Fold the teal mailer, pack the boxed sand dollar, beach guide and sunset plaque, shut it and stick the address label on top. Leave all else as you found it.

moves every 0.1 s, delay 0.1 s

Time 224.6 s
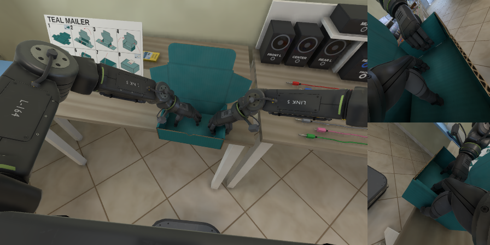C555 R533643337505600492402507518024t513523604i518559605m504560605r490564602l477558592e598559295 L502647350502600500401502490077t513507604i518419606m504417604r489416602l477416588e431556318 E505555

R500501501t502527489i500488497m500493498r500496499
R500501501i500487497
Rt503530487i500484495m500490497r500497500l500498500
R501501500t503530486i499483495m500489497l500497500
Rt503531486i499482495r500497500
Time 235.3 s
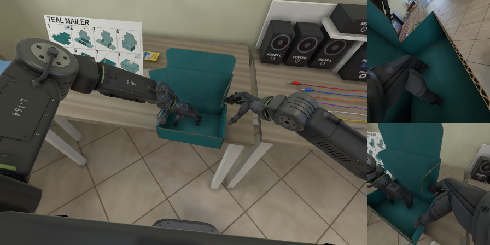C555 R535612340441581505503496600077t513494604i517583606m504585605r490584602l477583588e613588261 L501647350501600501400501490077t512506604i517416605m503416603r489416602l477416588e432555318 E505555

hold
Ri502501500
hold
Ri502502500
Ri501502500
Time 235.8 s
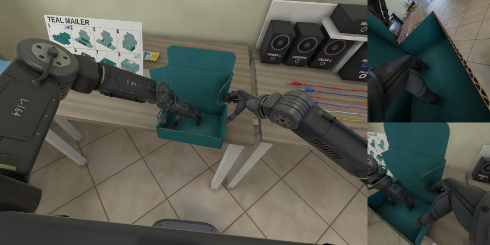C555 R533611341441580505503496600077t513494604i518582606m504585605r490584602l477583588e612590264 L501647350501600501400501490077t512506604i517416605m503416603r489416602l477416588e432555318 E505555

R501501500
R512501497i501502499
R527502494500500501500i501502499 L497513497
R544502493500499505500i500503499e527470470 L495503499496500499500
R553501493500499509500 L492490501494499496500
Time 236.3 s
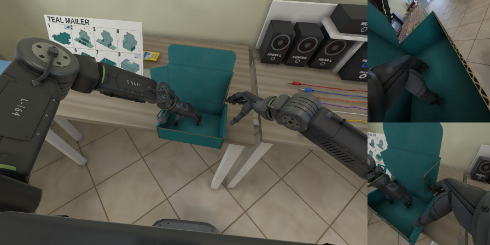C555 R539612339440580505503496600078t513494604i519583605m504585605r490584602l477583588e615587260 L501647350501600501400501490077t512506604i517416605m503416603r489416602l477416588e432555318 E505555

R549498492501498508500i499501500 L490474502493497493500
R537496488502496504500i499499500 L490457501494495492500
R518497484503494498500 L491444497495492492500t500501500
R503499482504493494500 L491438494495490492500
R494500483504492491500 L487438494494487491500
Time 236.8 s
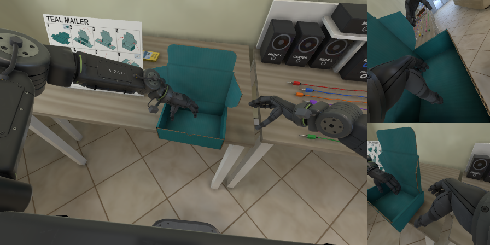C555 R556611334435576503497494600078t513494604i518584605m504585605r490584602l477583588e625573246 L498631349511599492402510482076t513505605i517416605m503416605r489416602l477416588e422550314 E505555

R491501484503492490500 L480444496494486491500
R490501486503492490500 L473461500494486490500
R489500488502493490500 L468478503494488489500
R488500489502493491500 L465490505494488489500
R486500491502492491500 L463494506495489489500
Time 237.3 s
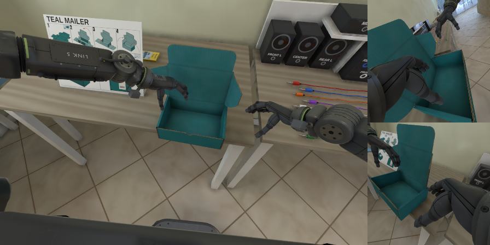C555 R553612328447585500484490598078t513494604i518584605m504585605r490584602l477583588e625571245 L488612349528595488410522461077t512505604i517416605m503416605r489416602l477416588e406539306 E505555

R484501492502491491500 L462496507496489490500
R480501493502490491500 L461496507495488490500
R469501499502486493500 L456496508495487489500
R457501505502482495500 L451495509494485488500
R447502513502479496500 L451496511494484489500
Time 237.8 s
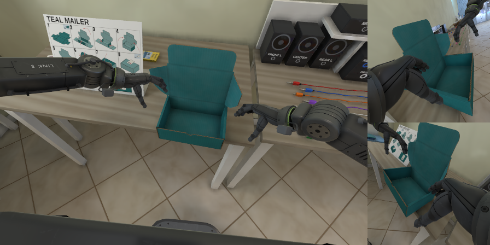C555 R544612326458591495467490594078t513494604i518584605m504585605r490584602l477583588e623575250 L471609352546588488424532444077t512505604i517416605m503416605r489416602l477416588e392547295 E505555

R444503519502479496500 L455497513493483490500
R447506528502480495500 L466499516492483493500
R452508537502482494500 L476500519490484495500
R459514542502484492500 L486501522488485497500
R466521542503487491500 L493502524487485499500
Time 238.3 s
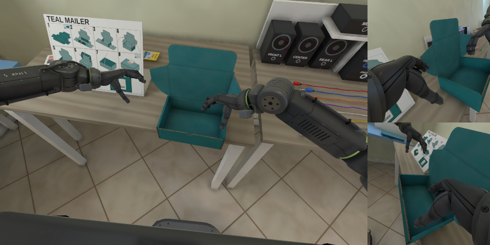C555 R521615337469594485439492579078t513494604i518584605m504585605r490584602l477583588e607587274 L455608359559580491446532422077t512505604i517416605m503416605r489416602l477416588e385552286 E505555

R477534530504492490500e464505529 L498503525486486500500
R487547516506497489500e475510513 L503504524486487501500
R495555506507500489500e483514502 L515504520487489503500
R499556502508501488500 L527504514489491505500
R500548500509501488500 L535504507492496507500
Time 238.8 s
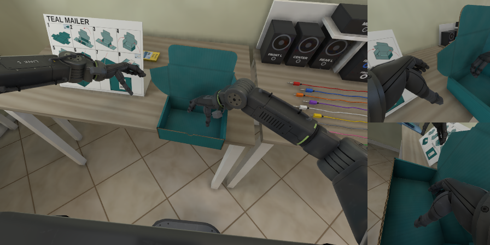C555 R512634347486598489430498572078t513494604i518584605m504585605r490584602l477583588e591591285 L457611370561578486463513408077t512505604i517416605m503416605r489416602l477416588e392548293 E505555

R500539499509501489500 L535503501495500508500
R500530498507501493500 L525502498498501506500
R500522498
R501514498501500499500
Rm500501501 L500500499
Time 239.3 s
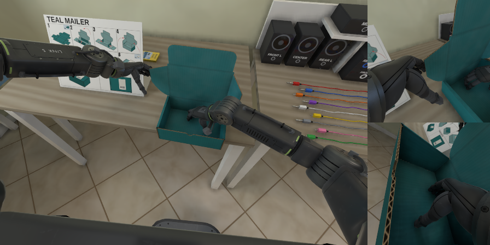C555 R512647349497600500431498572078t512493604i518584605m503584604r490584602l477583588e587597284 L467612371555582482463504407077t512505604i517416605m503416605r489416602l477416588e401541302 E505555

Rt501502501m500501502
hold
hold
Rt501503501m501502503
hold
Rt501503501m501503503 L501500501
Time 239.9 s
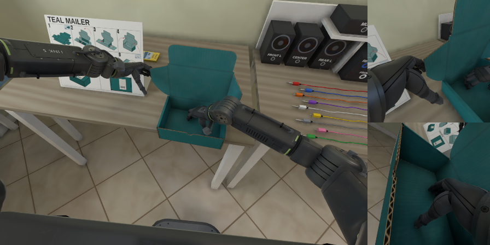C555 R512647349498600501430498572078t512493604i518584605m503583604r490584602l477583588e586597285 L467612372555582482463504407077t512505604i517416605m503416605r489416602l477416588e401541303 E505555

hold
Rt501504500 L501501501
hold
Rm500504502
hold
